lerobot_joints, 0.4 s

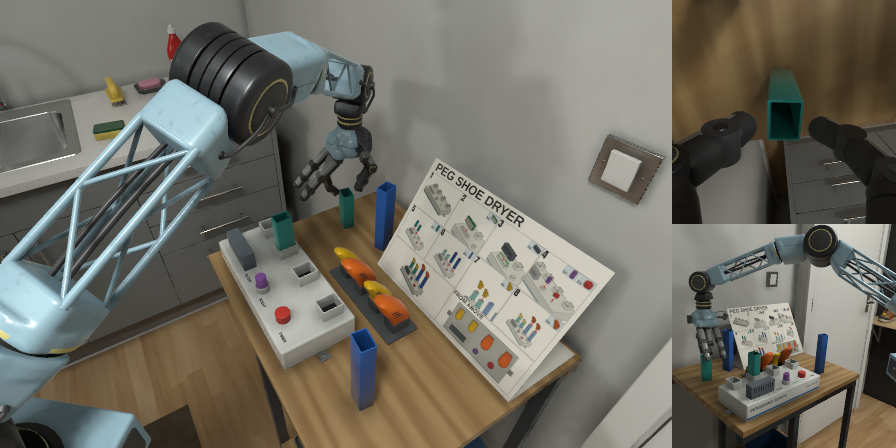R joints 33 57 25 62 -20 68 -129, 860 -309 128, -3 5 -100, -48 88 6, 43, tips 0 -35 175, 30 125 156, 0 31 178, -30 125 156. Torso joints 479. Base. Camera -33 -448 753, 75 15 -64, 17 -99 -3
{"j1.pos": 33.5, "j2.pos": 56.6, "j3.pos": 24.8, "j4.pos": 61.9, "j5.pos": -20.2, "j6.pos": 67.6, "j7.pos": -129.1, "grip.pos": 28, "thumb_x.pos": 0.0, "thumb_y.pos": -35.1, "thumb_z.pos": 175.5, "index_x.pos": 30.3, "index_y.pos": 125.1, "index_z.pos": 156.3, "middle_x.pos": 0.0, "middle_y.pos": 30.9, "middle_z.pos": 177.7, "ring_x.pos": -30.3, "ring_y.pos": 125.1, "ring_z.pos": 156.4, "t1.pos": 479.4, "forward.pos": 0.0, "left.pos": 0.0, "turn_left.pos": 0.0}

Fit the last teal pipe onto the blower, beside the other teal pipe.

{"j1.pos": 33.5, "j2.pos": 57.8, "j3.pos": 24.4, "j4.pos": 63.0, "j5.pos": -20.6, "j6.pos": 65.3, "j7.pos": -128.8, "grip.pos": 28, "thumb_x.pos": 0.0, "thumb_y.pos": -33.8, "thumb_z.pos": 176.0, "index_x.pos": 30.3, "index_y.pos": 124.6, "index_z.pos": 156.1, "middle_x.pos": 0.0, "middle_y.pos": 31.9, "middle_z.pos": 177.7, "ring_x.pos": -30.3, "ring_y.pos": 124.6, "ring_z.pos": 156.1, "t1.pos": 479.4, "forward.pos": 0.0, "left.pos": 0.2, "turn_left.pos": 0.0}
